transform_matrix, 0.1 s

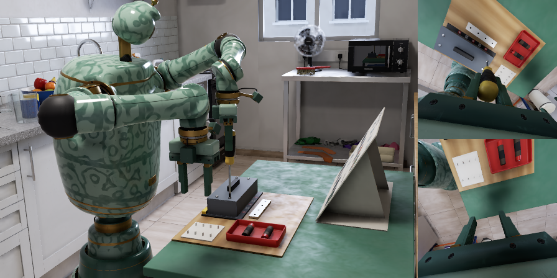R 417 -338 177, 0 1 -100, 99 -11 0, 50. L 435 -83 222, 1 -3 -100, 23 -97 3, 29. Base. Camera 768 -1375 568, -28 93 -24, 96 28 -3
right matrix: 0.110 0.994 0.002 0.417 0.994 -0.110 0.007 -0.338 0.007 0.001 -1.000 0.177; gripper: 0.050
left matrix: 0.972 0.235 0.006 0.435 0.235 -0.972 -0.026 -0.083 -0.001 0.026 -1.000 0.222; gripper: 0.029
base: 0.000 0.000 0.000

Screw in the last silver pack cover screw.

right matrix: 0.110 0.994 0.002 0.417 0.994 -0.110 0.007 -0.338 0.007 0.001 -1.000 0.178
left matrix: 0.963 -0.270 0.003 0.435 -0.270 -0.962 -0.031 -0.081 0.011 0.029 -1.000 0.221; gripper: 0.000
